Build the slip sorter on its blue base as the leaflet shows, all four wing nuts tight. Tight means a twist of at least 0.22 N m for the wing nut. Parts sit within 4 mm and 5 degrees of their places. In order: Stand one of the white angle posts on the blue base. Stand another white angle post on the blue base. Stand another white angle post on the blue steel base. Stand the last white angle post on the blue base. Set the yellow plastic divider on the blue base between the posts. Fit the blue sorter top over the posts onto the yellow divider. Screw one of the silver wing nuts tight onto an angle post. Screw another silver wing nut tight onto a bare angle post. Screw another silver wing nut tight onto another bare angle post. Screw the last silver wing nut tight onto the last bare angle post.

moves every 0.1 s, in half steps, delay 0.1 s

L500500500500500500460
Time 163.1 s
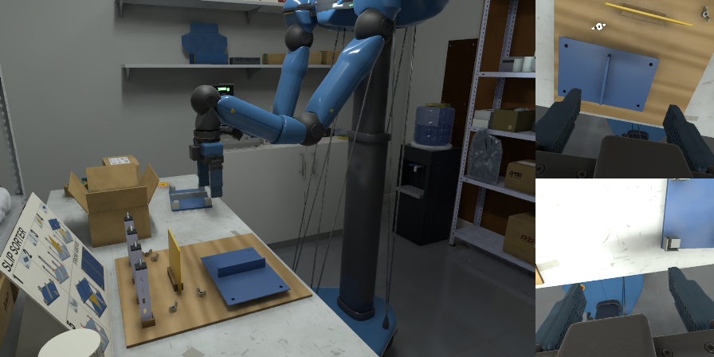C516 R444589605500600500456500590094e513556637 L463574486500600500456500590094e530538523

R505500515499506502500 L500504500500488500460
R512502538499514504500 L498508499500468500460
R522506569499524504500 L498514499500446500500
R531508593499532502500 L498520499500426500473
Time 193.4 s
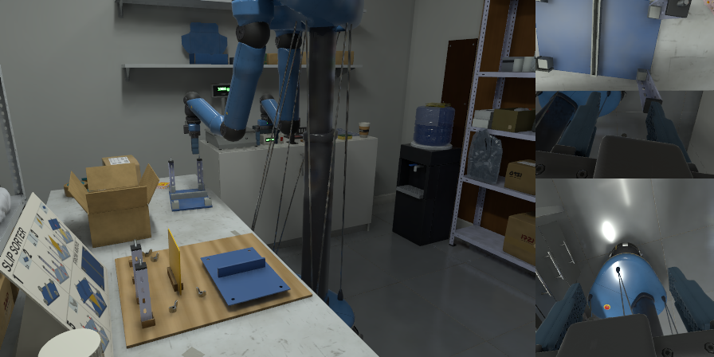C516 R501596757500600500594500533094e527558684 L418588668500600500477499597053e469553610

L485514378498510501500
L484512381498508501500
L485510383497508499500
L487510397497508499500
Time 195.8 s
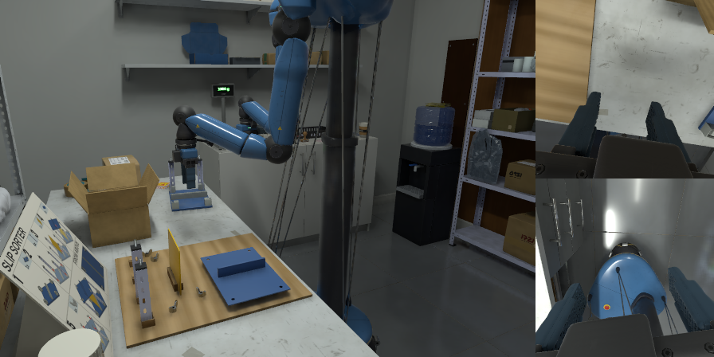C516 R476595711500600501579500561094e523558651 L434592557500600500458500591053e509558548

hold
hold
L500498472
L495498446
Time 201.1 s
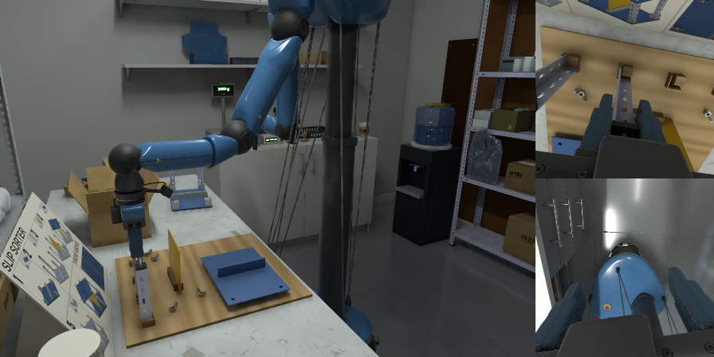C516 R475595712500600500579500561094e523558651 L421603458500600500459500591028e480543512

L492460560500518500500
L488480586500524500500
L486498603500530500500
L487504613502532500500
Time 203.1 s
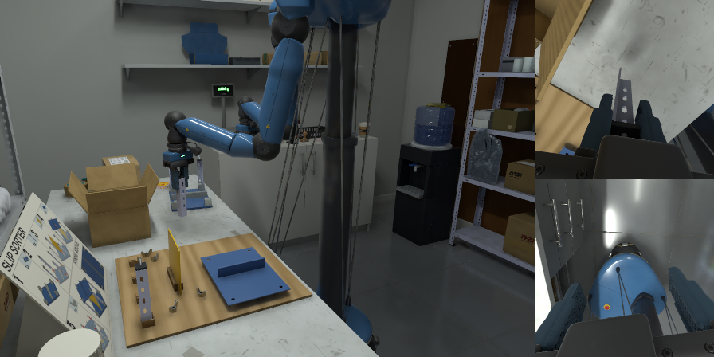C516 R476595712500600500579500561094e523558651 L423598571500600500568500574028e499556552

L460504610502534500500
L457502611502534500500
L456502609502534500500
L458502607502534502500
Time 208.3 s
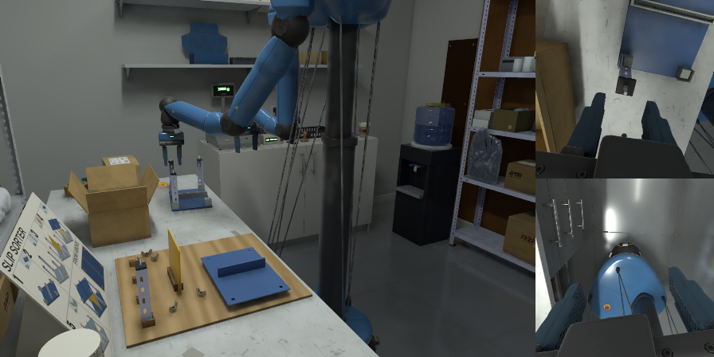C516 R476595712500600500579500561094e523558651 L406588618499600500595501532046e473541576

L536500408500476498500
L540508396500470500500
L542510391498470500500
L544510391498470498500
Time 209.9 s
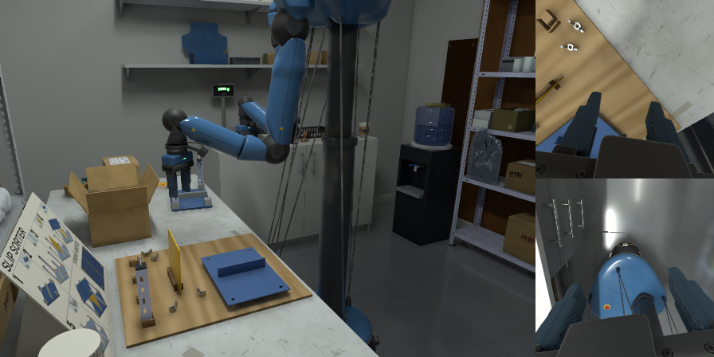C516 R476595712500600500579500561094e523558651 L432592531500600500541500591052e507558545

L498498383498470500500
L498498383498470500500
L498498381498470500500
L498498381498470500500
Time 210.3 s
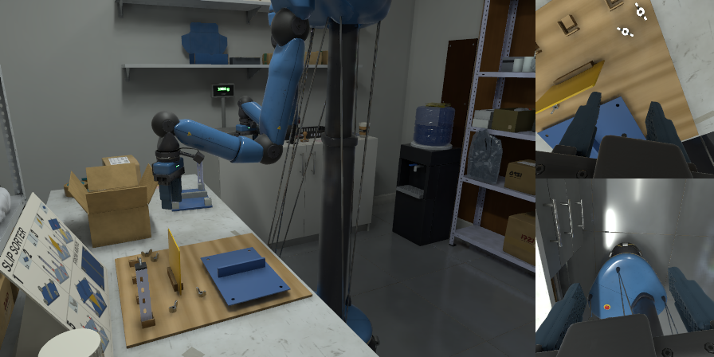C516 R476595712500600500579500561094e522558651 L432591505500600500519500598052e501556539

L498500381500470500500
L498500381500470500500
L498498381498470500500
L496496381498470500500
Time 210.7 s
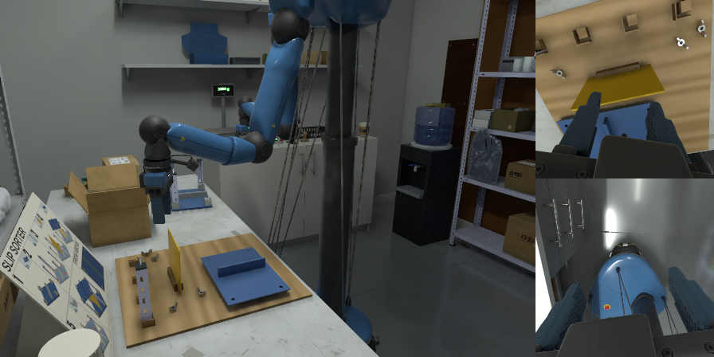C516 R476595712500600500579500561094e523558651 L432591479500600501496499600052e493553528

L496496381498468500500
L498498381498468500500
L498498383498470500500
L497498389498472500500
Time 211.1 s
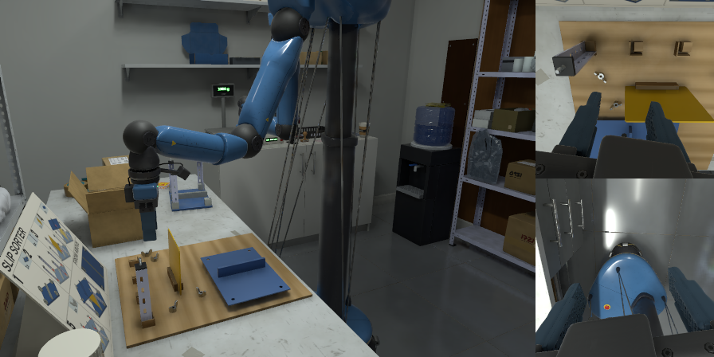C516 R476595712500600500579500561094e523558651 L431591453500600501473499596052e486545513

L498498411498478500500
L500496437498484500500
L498496468
L499498490
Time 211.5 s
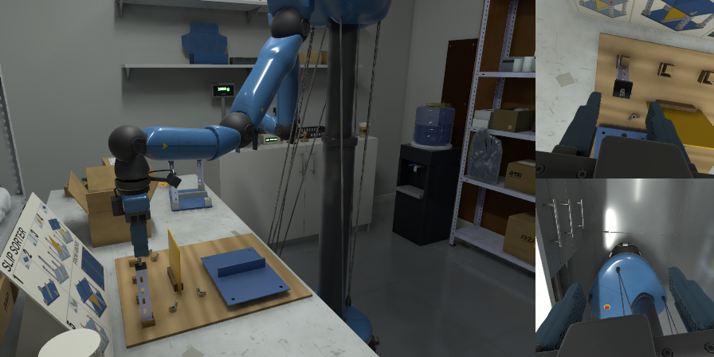C516 R476595712500600500579500561094e522558651 L431591436500600500459500591052e481536500

hold
hold
L498528500
L496556501
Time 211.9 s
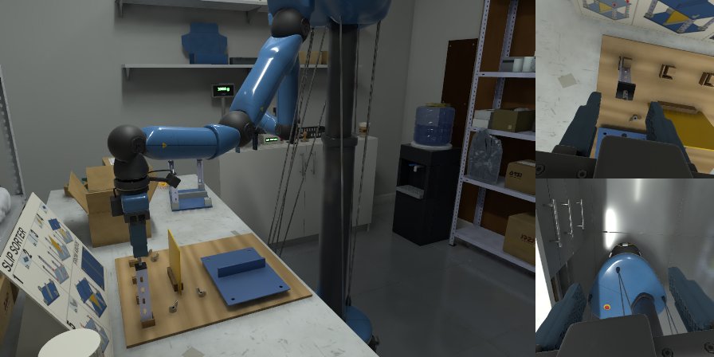C516 R476595712500600500579500561094e523558651 L431591435500600500459500591052e480535499

L498570500
L498570500
L500558500
L500542500
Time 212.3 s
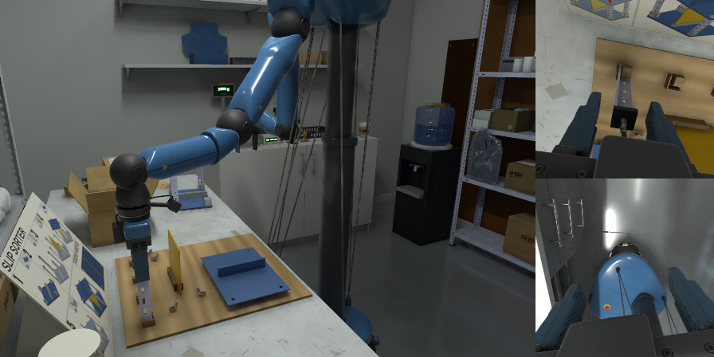C516 R476595712500600500579500561094e523558651 L431607436500600500459500591052e479534498

L502522500
L500506500
hold
L500498500500500500460
L500498500500500500460
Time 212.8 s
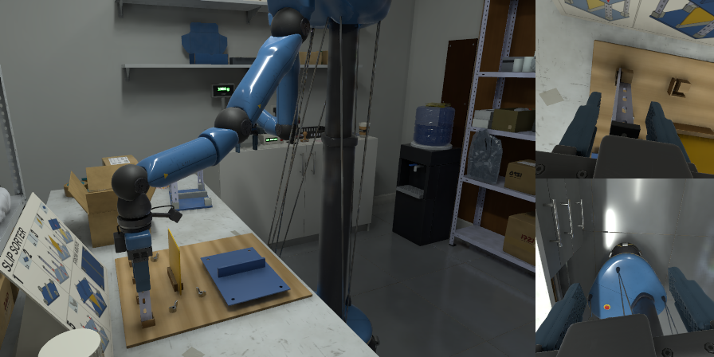C516 R476595712500600500579500561094e523558651 L431611436500600500459500591052e478532497

L500500500500500500460
hold
L500498500500500500460
L500498500500500500468
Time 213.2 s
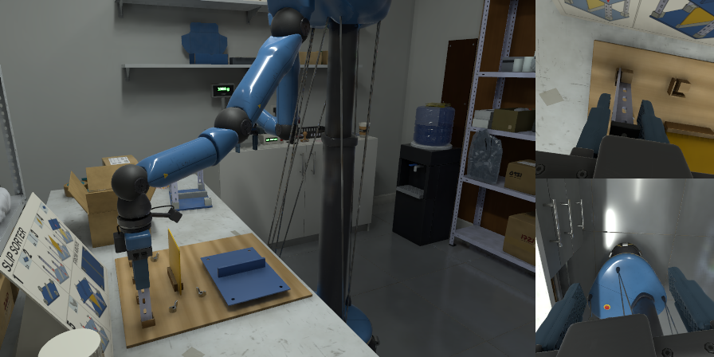C516 R476595712500600500579500561094e523558651 L431611436500600500459500591028e478532497

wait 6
L502496500
hold
hold
hold
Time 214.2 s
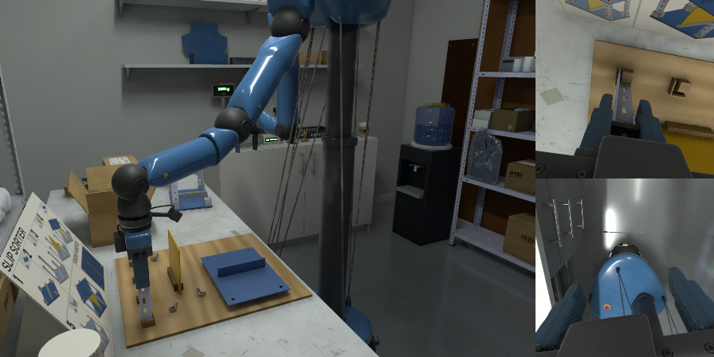C516 R476595712500600500579500561094e523558651 L431611436500600500459500591028e479532497

L500476500
L500450502
L501436504
L500436512
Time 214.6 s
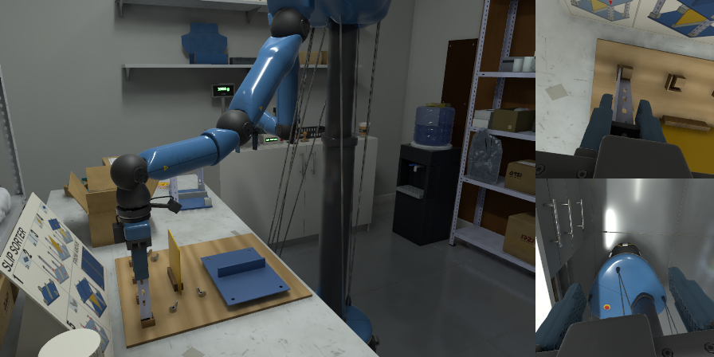C516 R475595712500600500579500561094e523558651 L431604436500600500459500591028e480534498

L491444538
L483460567
L476478594500502500500
L473492615
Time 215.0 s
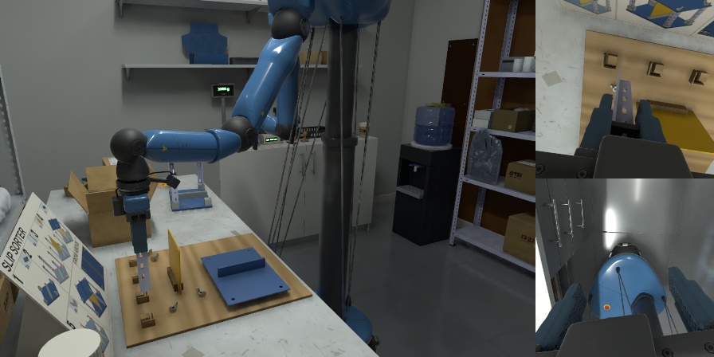C516 R476595712500600500579500561094e523558651 L428593446500600499459500591028e481539504

L470498623502502500500
L471498625502504500500
L471498625
L473498625500502500500
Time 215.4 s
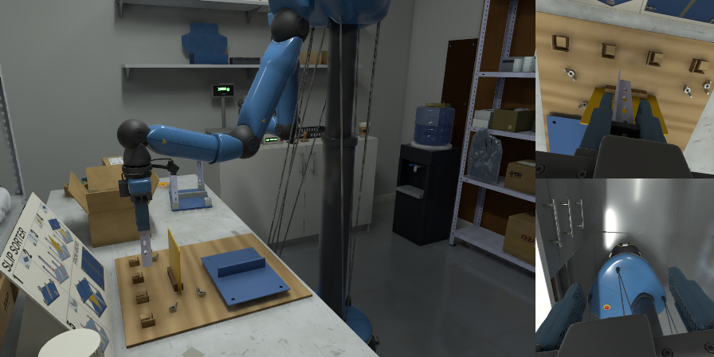C516 R476595712500600500579500561094e523558651 L422592473500600499461500592028e484547519

L479498626
L485498627502502500500
L491498628502504500500
L497498628
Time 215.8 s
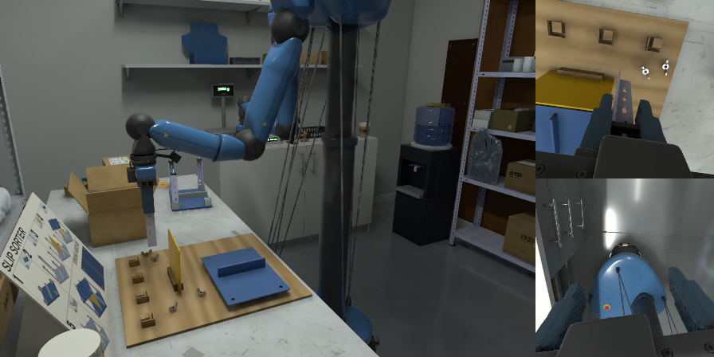C516 R475595712500600500579500561094e523558651 L417592501500600499462501593028e487552532

L507498628502502500500
L513498627502502500500
L517498627502502500500
L519500627502504500500
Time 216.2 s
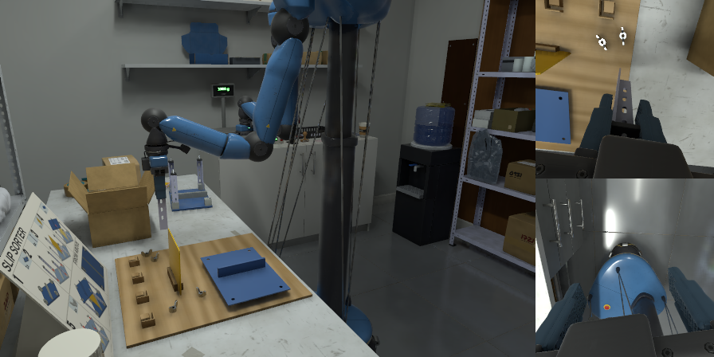C516 R476595712500600500579500561094e523558651 L419591529500600499464501593028e494555542

L521502626
L523504626500502500500
L523506626500502500500
L521508626502502500500
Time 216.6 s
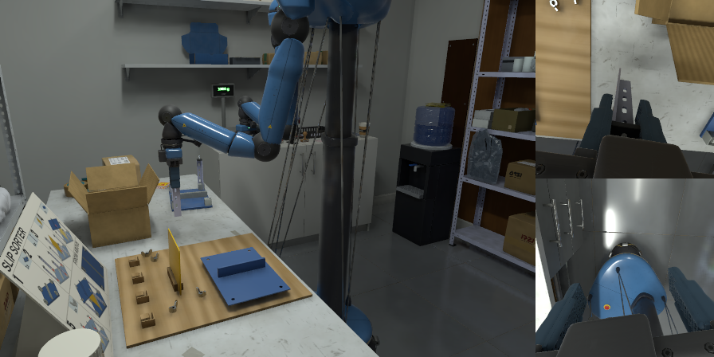C516 R476595712500600500579500561094e523558651 L424592557500600499466501594028e499556548

L521512626502502500500
L521514626502504500500
L521514626
L521514626502502500500
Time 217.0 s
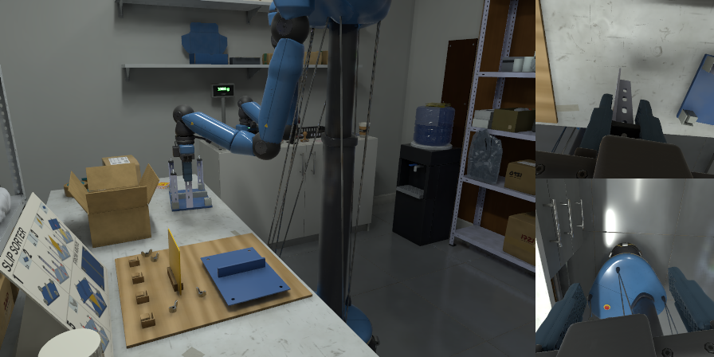C516 R476595712500600500579500561094e523558651 L429594584500600499468501595028e500556554

L521514626502502500500
L521514626502502500500
L521514626502502500500
L520514620502504500500
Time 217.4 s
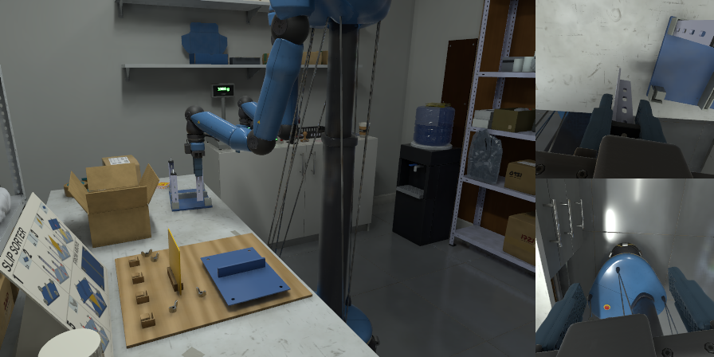C516 R476595712500600500579500561094e523558651 L433597612500600499470501595028e496554563

L517512597
L511508567
L507504535
hold
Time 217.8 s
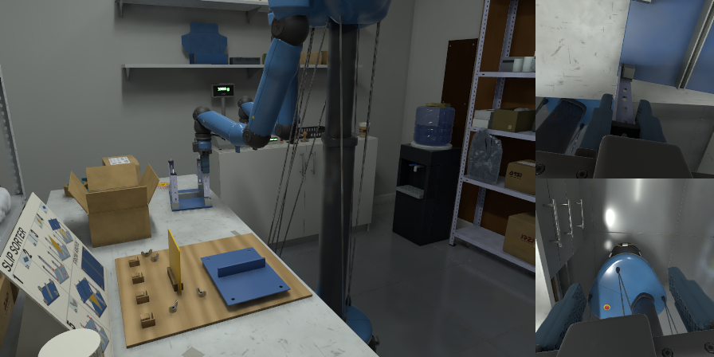C516 R476596712500600500579500561094e523558651 L436600630500600500471500596028e492551573

L500498500
hold
hold
hold
L500500502
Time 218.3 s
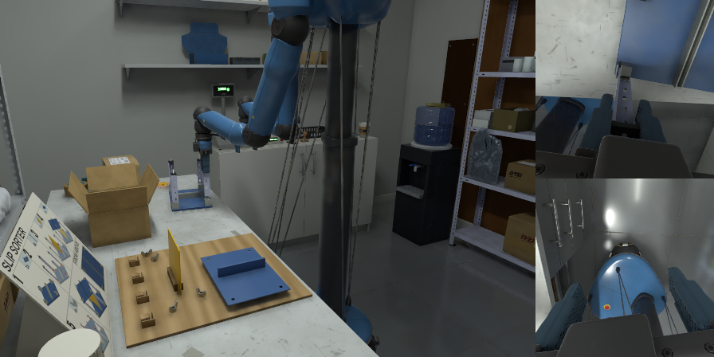C516 R476595712500600500579500561094e523558651 L437600630500600500471500596028e492550574

hold
L500500500
hold
hold
L500502498
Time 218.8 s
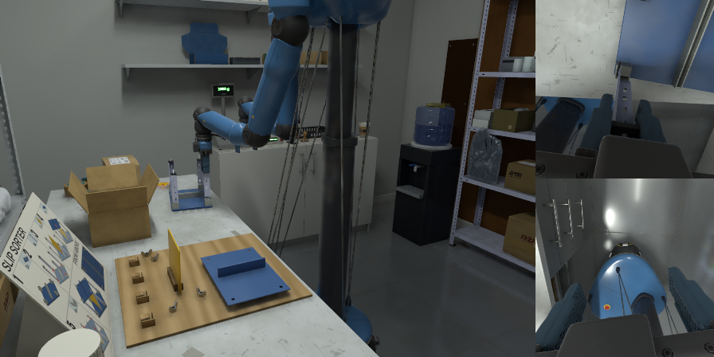C516 R476595712500600500579500561094e523558651 L437600631500600500471500596028e492550574

L500504498498502500500
L500506498
L500506500
L500506498
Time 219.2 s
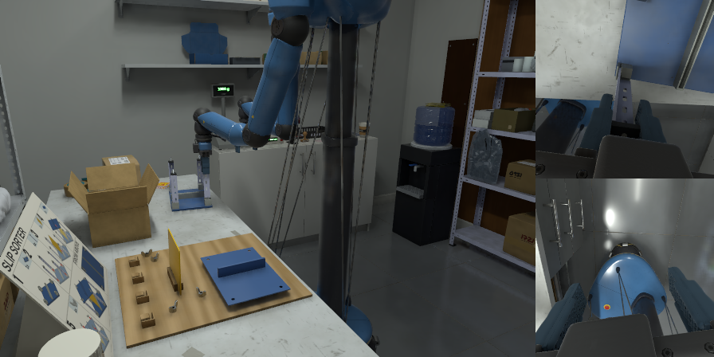C516 R476595712500600500579500561094e523558651 L436601630500600499472501596028e492550574

L500506498
L500506500
L502506500
L502508500
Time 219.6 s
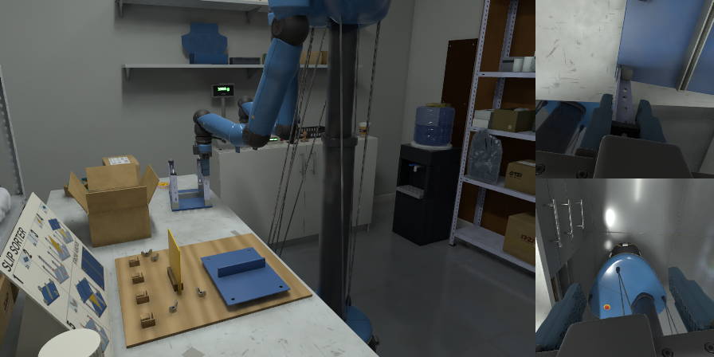C516 R476595712500600500579500561094e523558651 L436603630500600499472501596028e492550574

L500514500
L500518500
L500518500
L500518500
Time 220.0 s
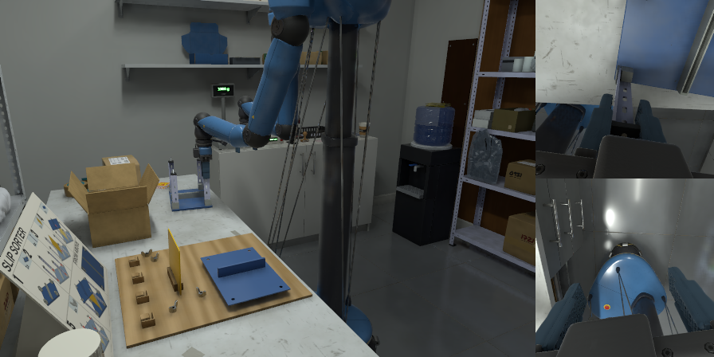C516 R476595712500600500579500561094e523558651 L436606630500600499472501596028e492551574

L500516500
L500510500
L500506500
hold
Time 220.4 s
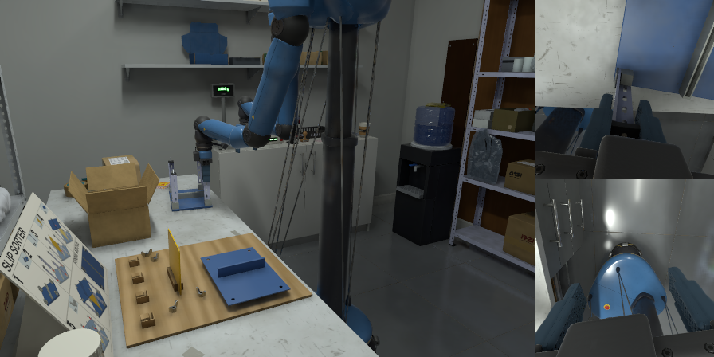C516 R476595712500600500579500561094e523558651 L436610630500600499472501596028e492551574

L500500498
hold
hold
L500500500500500502515
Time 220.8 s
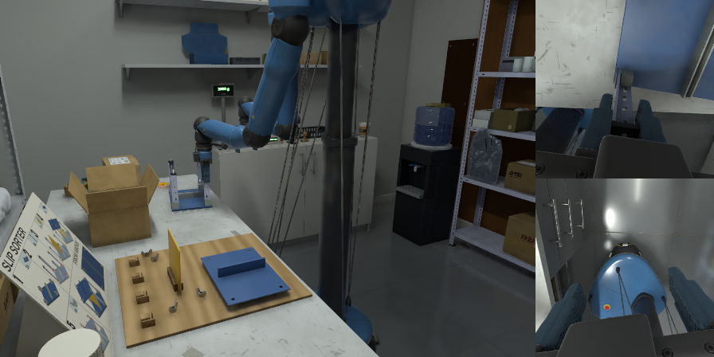C516 R476595712500600500579500561094e523558651 L436610630500600500472500596028e492551573

hold
L500500500
hold
L500496500
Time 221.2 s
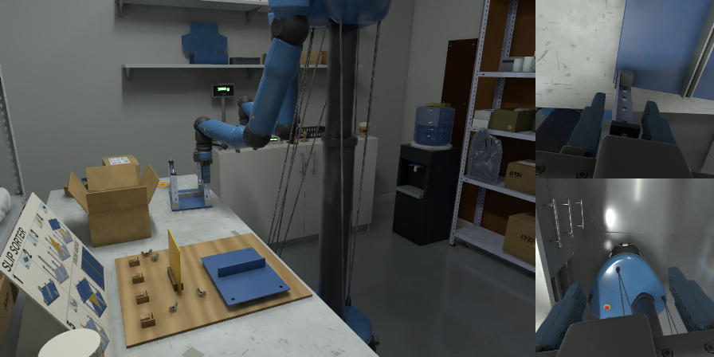C516 R476595712500600500579500561094e523558651 L436610630499600500472500596043e493551573

L500476500
L502452500
L500438500
L500434498500500500488
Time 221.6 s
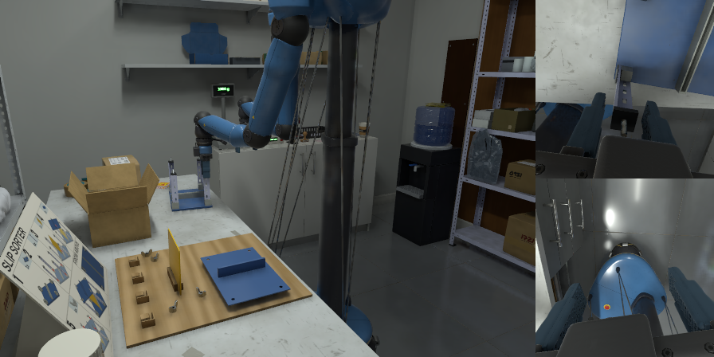C516 R476595712500600500579500561094e523558651 L437603630499600500472500596043e493551573

L501430490500496498500
L501434476498492498500
L499460452498484500500
L500488425500476500500
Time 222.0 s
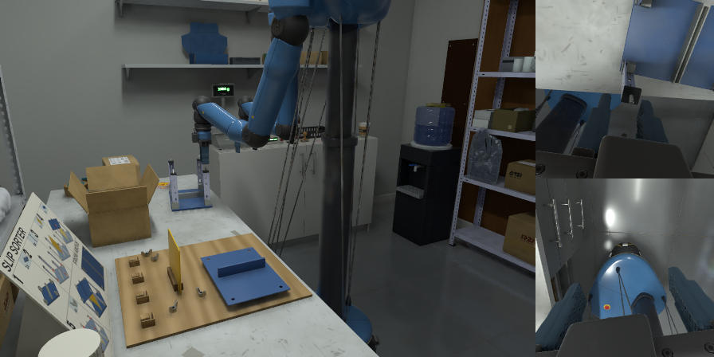C516 R476595712500600500579500561094e523558651 L436588627499600500468500595031e492550573

L501504405500470498500
L500510393500466498500
L499512389500464500500
L501512391500464500500
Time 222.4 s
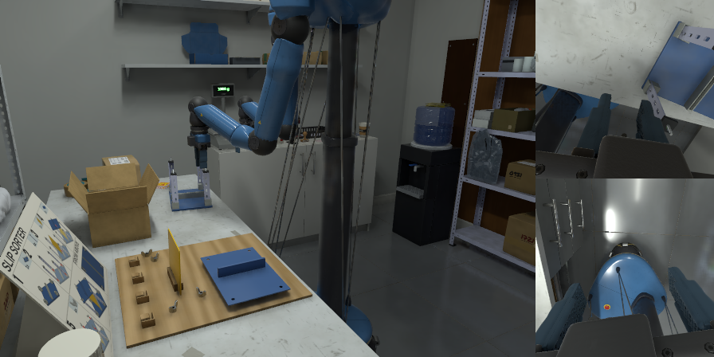C516 R476595712500600500579500561094e522558651 L436589605500600500446500584031e497555563

L501512391498464500500
L499510391498464500500
L499508391498464500500
L499508391498464500500
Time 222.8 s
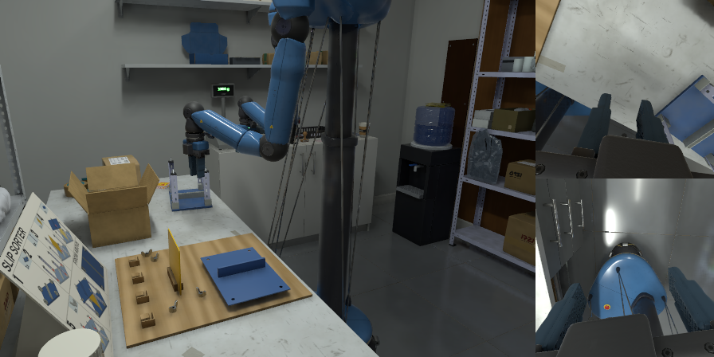C516 R476595712500600500579500561094e522558651 L437592581500600500425500566031e506557552

L501508389500464500500
L501506389500464500500
L499506389498464500500
L499508389498464500500
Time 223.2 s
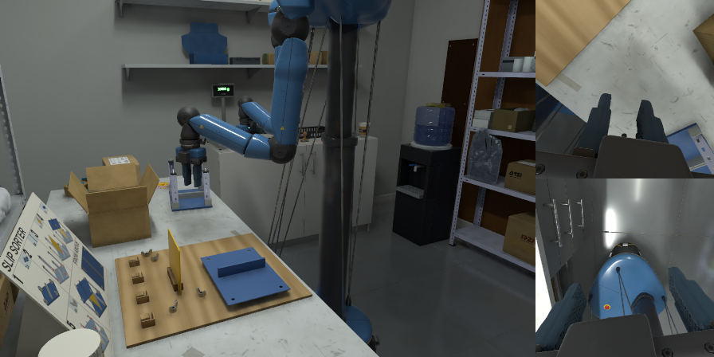C516 R476595712500600500579500561094e523558651 L437593557500600501410499543031e512558548

L499506389498464500500
L499506389498464498500
L497506389498464498500
L497506389498464500500
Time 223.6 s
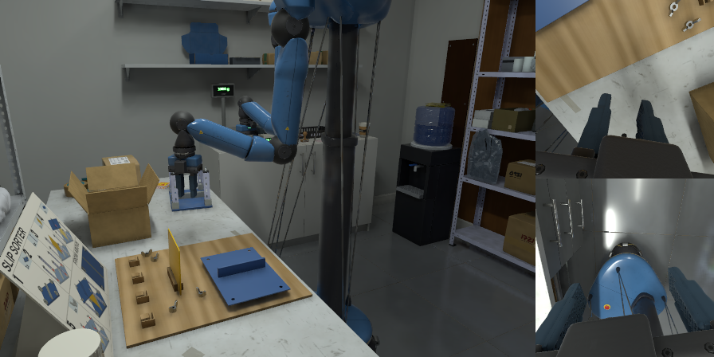C516 R476595712500600500579500561094e523558651 L437594532501600501401500517031e513558546

L497508387498464500500
L499506387498464500500
L499506389498464500500
L497506389498464500500
